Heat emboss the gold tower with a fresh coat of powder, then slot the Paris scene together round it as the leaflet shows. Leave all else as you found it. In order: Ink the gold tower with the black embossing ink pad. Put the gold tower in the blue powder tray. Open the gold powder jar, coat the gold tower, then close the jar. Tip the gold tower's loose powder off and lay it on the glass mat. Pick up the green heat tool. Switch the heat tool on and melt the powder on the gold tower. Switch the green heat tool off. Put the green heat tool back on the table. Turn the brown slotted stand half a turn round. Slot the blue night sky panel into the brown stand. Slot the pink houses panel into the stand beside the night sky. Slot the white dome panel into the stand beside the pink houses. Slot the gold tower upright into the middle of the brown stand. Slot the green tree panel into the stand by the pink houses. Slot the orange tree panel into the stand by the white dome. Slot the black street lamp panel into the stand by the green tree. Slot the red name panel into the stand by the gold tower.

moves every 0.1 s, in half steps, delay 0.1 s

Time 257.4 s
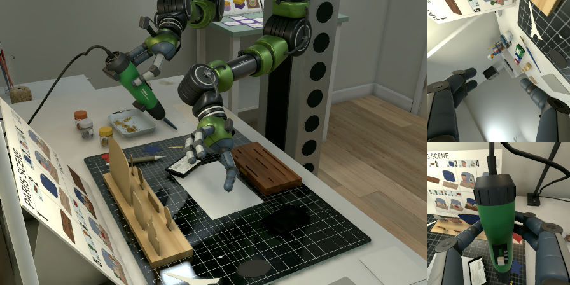C528 R453595512436556447436500577042t500470645i512530646m488527645e497579638 L503614438495515401564576508075t500547646i512454647m488455647e551580555

L491480572490516486500
L485472612484526478500
L481468638482534472500
L477470654478540466500
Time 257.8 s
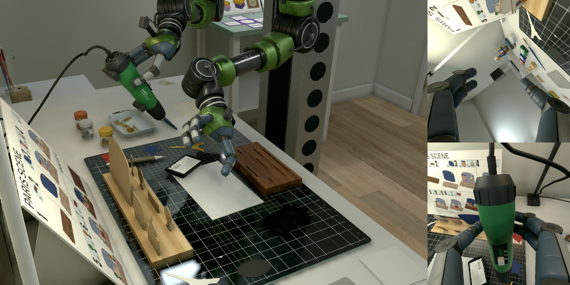C528 R452595512436556447436500577042t500470645i512530646m488527645e497579638 L500611451486510401571570497075t500547646i512454647m488455647e558580561

Rt500530489 L475472658476544464500
L473476656474548464500
L473478652472550466500
L473478648468554468500
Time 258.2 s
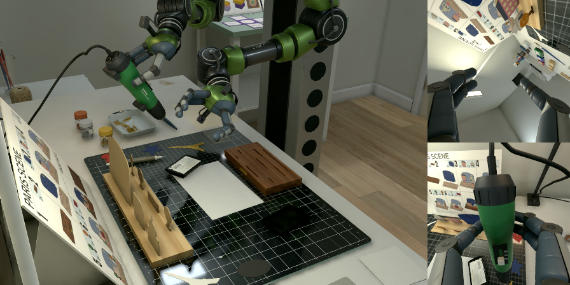C528 R453595512436556447436500577042t500470645i512530646m488527645e497579638 L495606478463503407580552470075t500547646i512454647m488455647e577576568

L473480644466556472500
L469482638464556476500
L461486636462556480500
L449490632460554486500
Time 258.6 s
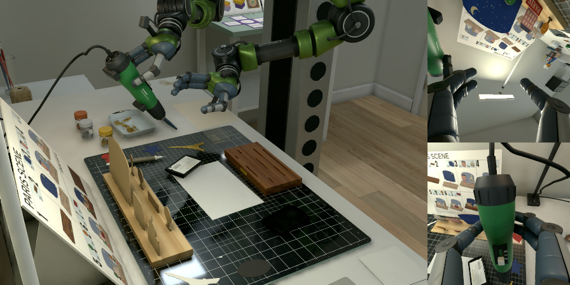C528 R453595512436556447436500577042t500470645i512530646m488527645e497579638 L489603502435496424572530437075t500547646i512454647m488455647e593571558

L439494631460552490500
L429496625460544496500
L425498617462538498500
L425498593468528502500
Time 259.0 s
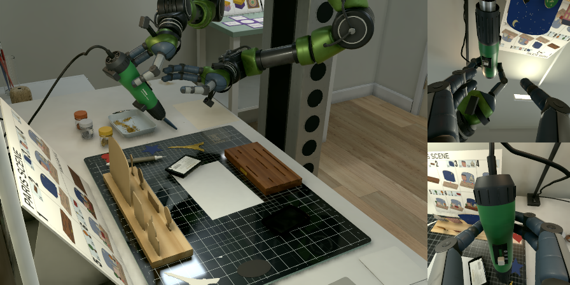C528 R453595512436556447436500577042t500470645i512530646m488527645e497579638 L478601524416486447552508415075t500547646i512454647m488455647e591571543

L433496565478520502500
L444492531486512502500
L458490508
L474492498
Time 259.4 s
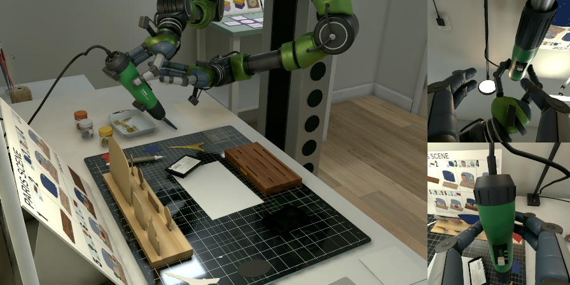C528 R452595512436556447436500577042t500470645i512530646m488527645e497579638 L466601534411479459542497409075t500547646i512454647m488455647e581575544

hold
hold
hold
L496514504
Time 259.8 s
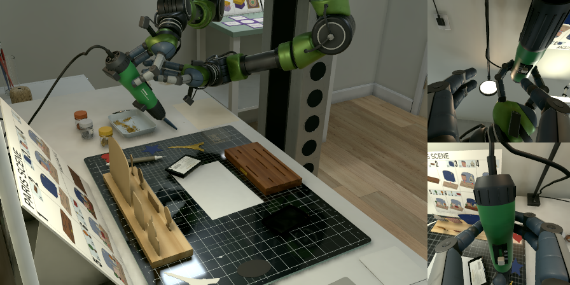C528 R453595512436556447436500577042t500470645i512530646m488527645e497579638 L464600534411479460541497409075t500547646i512454647m488455647e580576546

L492526504502502502500
L486532500
L484524496
L484510494
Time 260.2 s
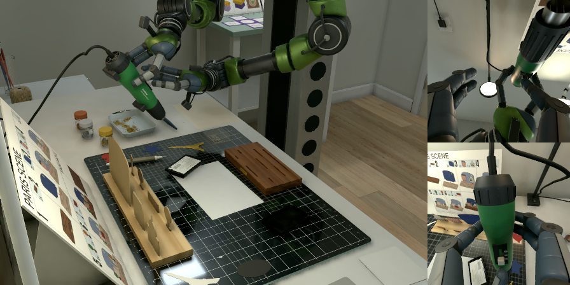C528 R452595512436556447436500577042t500470645i512530646m488527645e497579638 L462604534411478461541498409075t500547646i512454647m488455647e577576547

L488496494
L490486492
L490482494
L492482494
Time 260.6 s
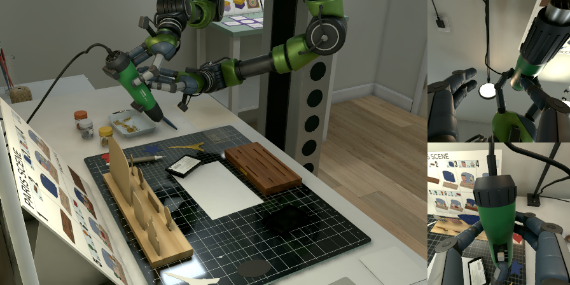C528 R452595512436556447436500577042t500470645i512530646m488528646e497579638 L460604532411478460541498409074t500546646i512454647m488455647e576577549

L494482496
L502486502t500501500
L510486510t500502500
L524486516
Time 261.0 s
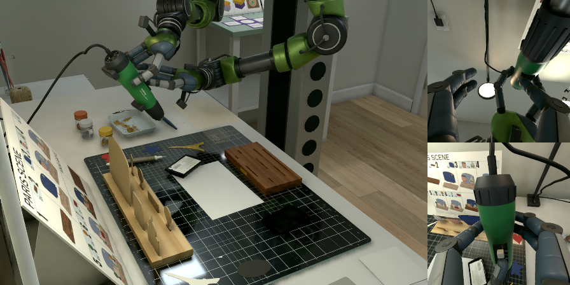C528 R452595512436556447436500577042t500470645i512530646m488528646e497579638 L459602532411479460541498409074t500545646i512454647m488455647e576577549

L534488518t500502500
L530492514
Lt500500499
Lt500499500
